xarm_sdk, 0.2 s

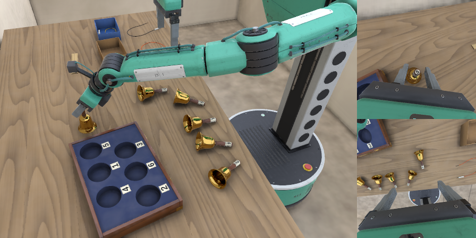R 607 36 1064, 0 0 -100, 0 -100 0, 110. L 911 76 885, 53 -35 -77, -55 -83 0, 44. Camera 885 829 1509, -27 -67 -70, -93 36 1
right.set_servo_cartesian([607.0, 36.0, 1063.9, 179.9, 0.2, 0.0])
right.set_gripper_position(850)
left.set_servo_cartesian([910.7, 76.2, 884.8, -179.9, -39.7, -33.5])
left.set_gripper_position(342)

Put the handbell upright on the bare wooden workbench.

right.set_servo_cartesian([606.5, 36.1, 1064.4, 179.9, 0.1, 0.0])
left.set_servo_cartesian([910.7, 76.4, 885.3, -179.9, -39.7, -33.5])
